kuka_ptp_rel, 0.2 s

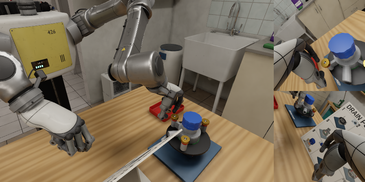R joints 99 74 -105 131 55 -44 70, 599 -176 134, 1 0 -100, 90 43 0, 23, tips 15 24 122, 17 78 124, 7 47 80, -11 44 71. L joints 110 29 -114 85 99 -90 150, 709 126 109, 0 0 -100, -14 -99 0, 16, tips 16 -28 122, 18 -74 123, 7 -47 80, -11 -44 71. Torso joints 630. Base. Camera 899 -278 477, -55 65 -53, 76 65 0

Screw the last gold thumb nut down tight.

R: PTP_REL {A1 0.07, A2 -0.20, A3 0.02, A4 -0.04, A5 0.04, A6 -0.15, A7 0.10}
R: GRIP(22.3)
L: PTP_REL {A1 -0.97, A2 -2.12, A3 0.57, A4 -4.87, A5 -0.10, A6 -0.75, A7 -2.43}
L: GRIP(16.0)
L: SET_thumb({thumb_x -0.9, thumb_y 2.8, thumb_z 0.2})
SET_base({forward -0.1, left 0.5, turn_left 0.04})
